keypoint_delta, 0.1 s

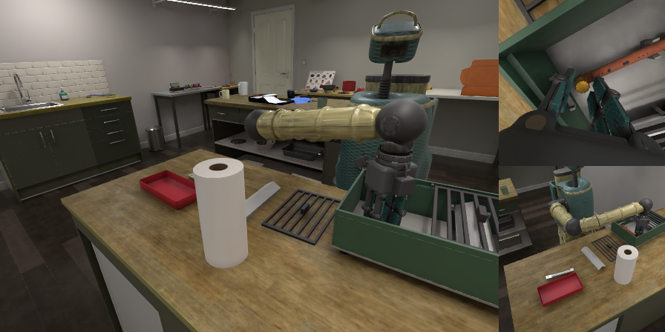R 287 359 485, 0 100 0, 98 0 22, 34. Camera 453, -2 39 92, 100 4 0

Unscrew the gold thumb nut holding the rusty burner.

R501500500499500508501500493
